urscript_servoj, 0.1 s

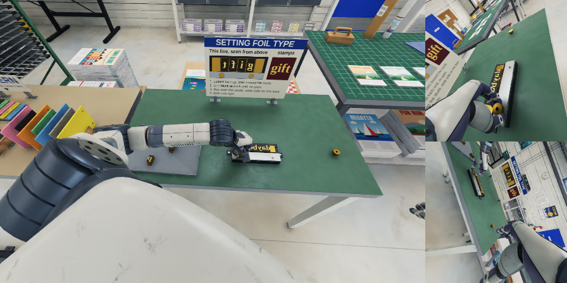R joints -5 55 15 124 75 -68 -47, 469 -340 209, 41 -12 -91, 48 87 10, 96, tips 15 -12 123, 21 106 124, 4 106 125, -13 107 122, -28 104 102. L joints 23 48 -48 119 26 -66 40, 477 179 50, -1 1 -100, -96 29 1, 18, tips 15 -30 124, 24 -63 126, 6 -63 126, -10 -41 58, -21 -40 52. Torso joints 796. Base. Head 37 54. Camera 108 45 648, 47 36 -81, 60 -80 0
servoj([-0.0935, 0.9595, 0.2643, 2.1617, 1.3017, -1.1781, -0.8159]) # right
rq_move(0) # right
set_thumb([0.015, -0.012, 0.123]) # right
set_index([0.021, 0.106, 0.124]) # right
set_middle([0.004, 0.106, 0.125]) # right
set_ring([-0.013, 0.107, 0.122]) # right
set_little([-0.028, 0.104, 0.102]) # right
servoj([0.4072, 0.8369, -0.8369, 2.0719, 0.4558, -1.1484, 0.6950]) # left
rq_move(207) # left
set_thumb([0.015, -0.030, 0.124]) # left
set_index([0.024, -0.063, 0.126]) # left
set_middle([0.006, -0.063, 0.126]) # left
set_ring([-0.010, -0.041, 0.058]) # left
set_little([-0.021, -0.040, 0.052]) # left
set_torso([0.796])
set_base([0.000, 0.000, 0.0000])
set_head([0.6459, 0.9381])

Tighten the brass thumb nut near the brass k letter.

servoj([-0.0948, 0.9593, 0.2649, 2.1613, 1.3015, -1.1780, -0.8169]) # right
servoj([0.5724, 0.9575, -0.9850, 1.9731, 0.8938, -0.8719, 0.1579]) # left
rq_move(246) # left
set_thumb([0.016, -0.049, 0.118]) # left
set_index([0.022, -0.053, 0.122]) # left
set_middle([0.006, -0.052, 0.121]) # left
set_ring([-0.010, -0.042, 0.056]) # left
set_little([-0.021, -0.041, 0.051]) # left
set_base([0.000, 0.000, 0.0001])
set_head([0.6482, 0.9355])
